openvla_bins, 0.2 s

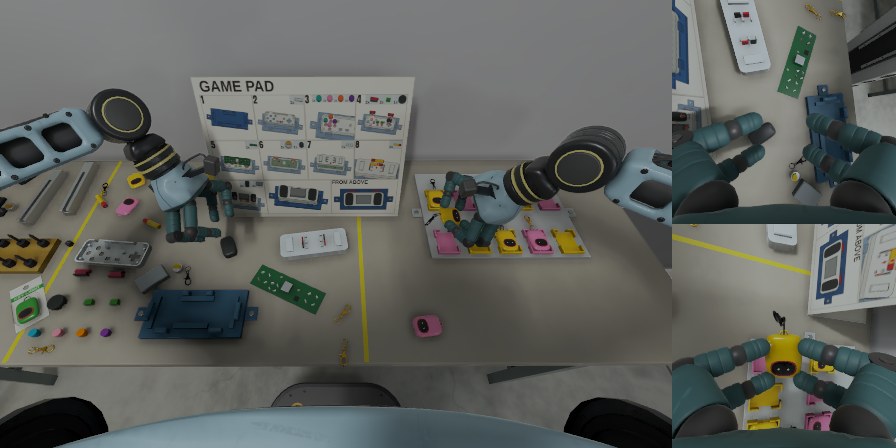R 207 -11 538, -44 31 84, -10 -95 30, 23, tips 18 -19 108, 19 20 107, -19 17 107, -19 -17 107. L -210 12 522, 41 72 56, -14 65 -75, 38, tips 19 27 111, 19 -27 111, -19 -27 112, -19 27 111. Base. Head 0 56. Camera 1319, 0 -56 -83

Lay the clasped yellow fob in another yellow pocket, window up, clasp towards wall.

170 125 129 97 168 174 18 128 128 128 128 128 128 128 128 128 128 128 128 88 112 139 161 162 179 86 128 128 128 128 128 128 128 128 128 128 128 128 128 128 128 128 128
